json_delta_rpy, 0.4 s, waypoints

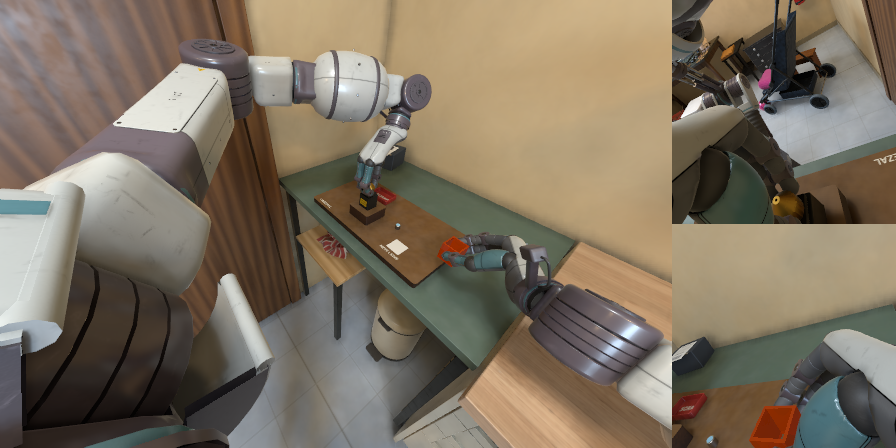R 616 176 94, 1 82 -57, 100 -1 0, 34, tips 22 29 153, 30 83 154, 5 83 155. L 615 469 116, -1 -1 -100, 96 27 -1, 19, tips 22 -36 153, 34 -76 155, 9 -75 154. Base. Camera 191 68 474, 45 60 -66, 80 -60 0

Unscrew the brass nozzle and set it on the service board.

{"right": {"position": {"x": -0.2, "y": -0.1, "z": 0.2}, "grip": 0.16, "thumb": {"thumb_x": 2.2, "thumb_y": 28.8, "thumb_z": -8.4}, "index": {"index_x": -0.4, "index_y": -17.3, "index_z": -5.1}, "middle": {"middle_x": 0.5, "middle_y": -10.5, "middle_z": -4.0}}, "left": {"position": {"x": -0.5, "y": -0.6, "z": 0.7}, "rotation": {"roll": 0.4, "pitch": -0.2, "yaw": 27.6}, "grip": 0.03, "thumb": {"thumb_x": 3.2, "thumb_y": -32.5, "thumb_z": -11.5}, "index": {"index_x": -2.8, "index_y": 17.5, "index_z": -5.9}, "middle": {"middle_x": -0.6, "middle_y": 14.5, "middle_z": -7.0}}, "base": {"forward": -0.2, "left": 0.0, "turn_left": 0.0}}
